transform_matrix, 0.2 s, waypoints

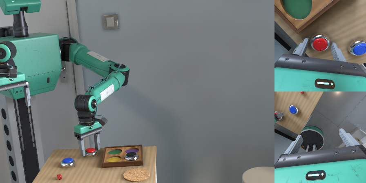R 579 -310 276, 0 0 -100, 0 -100 0, 110. L 636 -29 23, 0 0 -100, 7 -100 0, 68. Camera 1919 -841 669, -73 63 -26, 66 75 -6
right matrix: 1.000 0.000 -0.002 0.579 0.000 -1.000 0.001 -0.310 -0.002 -0.001 -1.000 0.276; gripper: 0.110
left matrix: 0.998 0.065 -0.001 0.636 0.065 -0.998 0.000 -0.029 -0.001 0.000 -1.000 0.023; gripper: 0.068

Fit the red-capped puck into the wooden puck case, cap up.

right matrix: 1.000 0.000 -0.001 0.579 0.000 -1.000 0.000 -0.309 -0.001 0.000 -1.000 0.276
left matrix: 0.998 0.056 0.001 0.636 0.056 -0.998 -0.002 -0.029 0.001 0.002 -1.000 0.019
